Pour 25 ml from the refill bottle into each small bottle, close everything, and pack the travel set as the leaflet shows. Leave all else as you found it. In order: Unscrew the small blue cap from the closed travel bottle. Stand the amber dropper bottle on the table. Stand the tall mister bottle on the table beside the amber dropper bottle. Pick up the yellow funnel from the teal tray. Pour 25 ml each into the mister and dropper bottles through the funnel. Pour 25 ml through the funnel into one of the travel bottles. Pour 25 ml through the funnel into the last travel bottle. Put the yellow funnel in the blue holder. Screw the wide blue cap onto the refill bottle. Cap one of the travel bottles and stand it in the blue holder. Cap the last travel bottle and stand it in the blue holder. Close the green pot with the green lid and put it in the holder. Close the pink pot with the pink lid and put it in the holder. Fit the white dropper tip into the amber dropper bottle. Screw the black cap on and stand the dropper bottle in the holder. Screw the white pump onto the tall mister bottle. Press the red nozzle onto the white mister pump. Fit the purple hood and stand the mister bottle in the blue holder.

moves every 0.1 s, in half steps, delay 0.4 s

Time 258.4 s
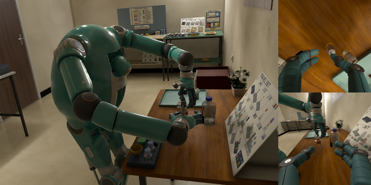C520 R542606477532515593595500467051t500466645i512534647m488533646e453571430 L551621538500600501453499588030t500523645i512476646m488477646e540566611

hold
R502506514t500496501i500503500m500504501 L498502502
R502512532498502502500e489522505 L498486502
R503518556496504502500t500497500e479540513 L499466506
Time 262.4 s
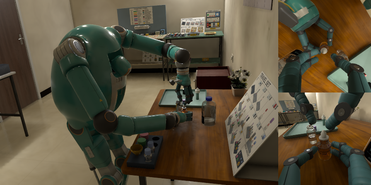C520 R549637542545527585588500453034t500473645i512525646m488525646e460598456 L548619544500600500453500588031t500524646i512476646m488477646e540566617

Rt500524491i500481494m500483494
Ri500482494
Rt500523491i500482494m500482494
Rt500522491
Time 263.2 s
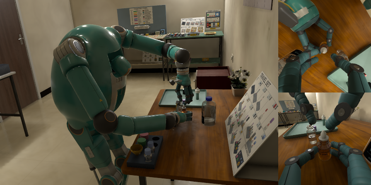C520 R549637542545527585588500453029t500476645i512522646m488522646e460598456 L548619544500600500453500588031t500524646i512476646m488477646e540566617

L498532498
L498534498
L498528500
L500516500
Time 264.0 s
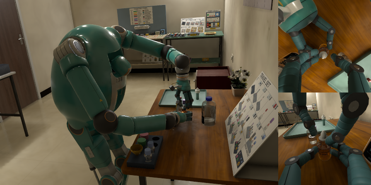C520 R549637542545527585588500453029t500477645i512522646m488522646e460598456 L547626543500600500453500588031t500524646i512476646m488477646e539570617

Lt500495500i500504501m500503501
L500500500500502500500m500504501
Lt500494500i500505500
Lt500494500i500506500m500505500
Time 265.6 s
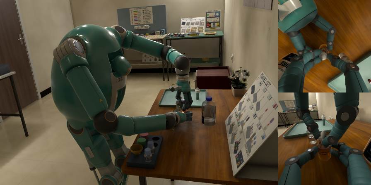C520 R549637542545527585588500453029t500477645i512522646m488522646e460598456 L547627543500600500453500588013t500514645i512485647m488484646e538570617

hold
L500494500
L500492500
Lt500494498i500506498
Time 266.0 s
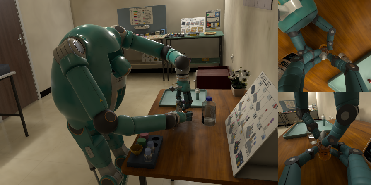C520 R549636542545527585588500453029t500477645i512522646m488522646e460598456 L547627543500600500453500588013t500514645i512485647m488484646e538570617

L500498502t500494498i500506498
Lm500506498
Lt500493497
L500498500
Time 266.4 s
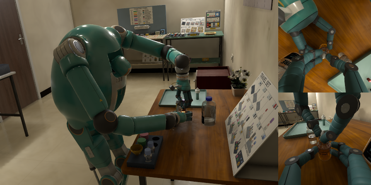C520 R549637542545527585588500453029t500477645i512522646m488522646e460598456 L547625543500600500453500588006t500510644i512488646m488487646e539569617

hold
hold
L500498500500502500500t500495497i500506498m500505498
Lt500500499i500501499m500501499
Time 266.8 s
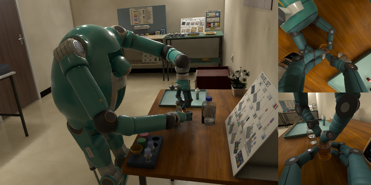C520 R549637542545527585588500453029t500477645i512522646m488522646e460598456 L547625543500600500453500588006t500510644i512487646m488487646e539569617

Lt500508501i500495500m500495500
L500498500500498500500t500512502i500492501m500492501
Lt500511502i500491501
L500502500i500494501
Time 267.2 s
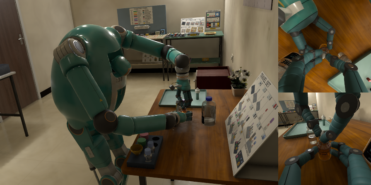C520 R549637542545527585588500453029t500477645i512522646m488522646e460598456 L547625543500600500453500588006t500510644i512487646m488487646e539569617

L500508500i500498500
L500512500
L500510500
L500508500
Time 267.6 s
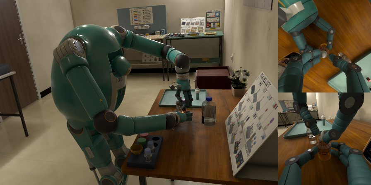C520 R549637542545527585588500453029t500477645i512522646m488522646e460598456 L547625543500600500453500588022t500520645i512481647m488481646e539569617

hold
hold
hold
R500500500500500502500t500526489i500478492m500478492 L500500500500502500500t500494500i500505500m500505500
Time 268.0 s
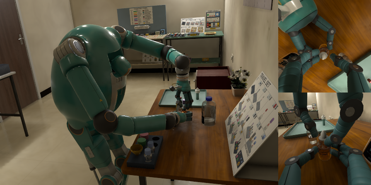C520 R549637542545527585588500453029t500477645i512522646m488522646e460598456 L547627543500600500453500588026t500522646i512479647m488479647e538570617

Rt500527488i500477491
Li500505500m500505500
L500500500500498500500t500494500i500505500m500506500
R500500500500500498500 Lt500494500i500501500m500501500
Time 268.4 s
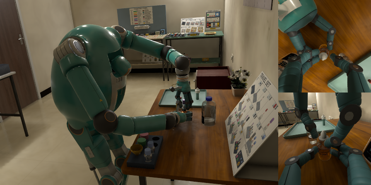C520 R549637542545527585588500453029t500477645i512522646m488522646e460598456 L547627543500600500453500588026t500522646i512479647m488479647e538570617

Lt500499499i500501499m500502499
Lt500489495i500509496m500510496
Lt500479489i500518492m500519492
Lt500472484i500524490m500524489
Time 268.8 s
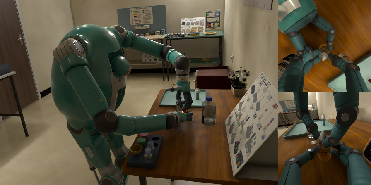C520 R549637542545528585588501453028t500477645i512522646m488522646e461598456 L547627543500600500453500588016t500516646i512483647m488483647e538570617

hold
hold
L500496500
L500492500i500523490
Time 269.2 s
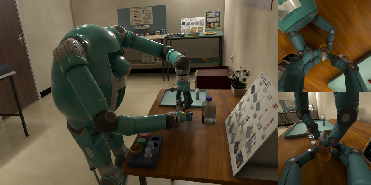C520 R549637542545528585588500453028t500477645i512522646m488522646e460598456 L547627543500600500453500588012t500514645i512485646m488485646e538570617

L502490500
L502490500
L500490500
hold
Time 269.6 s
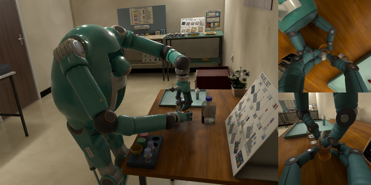C520 R549637542545527585588500453028t500477645i512522646m488522646e460598456 L547627543500600500453500588010t500513644i512485646m488486646e538570617

hold
hold
L500492500
L500490500
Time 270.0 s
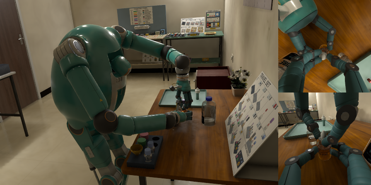C520 R549636542545527585589500453028t500477645i512522646m488522646e461598456 L547626543500600500453500588010t500513644i512485646m488486646e538570617

hold
hold
Lt500480488
hold
